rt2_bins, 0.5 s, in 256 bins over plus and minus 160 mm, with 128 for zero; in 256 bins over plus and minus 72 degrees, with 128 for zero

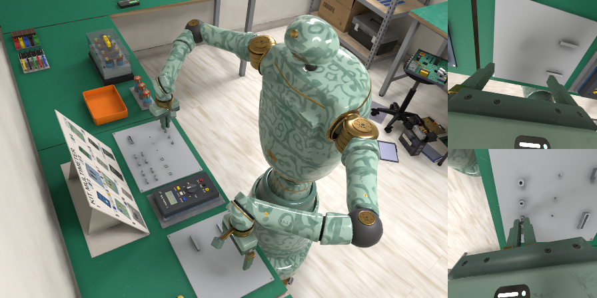R 425 -360 846, 0 -1 -100, 99 15 0, 7. L 497 278 927, 0 0 -100, -4 -100 0, 110. Base. Camera 880 688 1953, -40 -55 -73, -85 52 8

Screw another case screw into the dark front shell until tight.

0 127 177 172 128 127 185 254 128 128 128 128 128 128 0 128 128 128
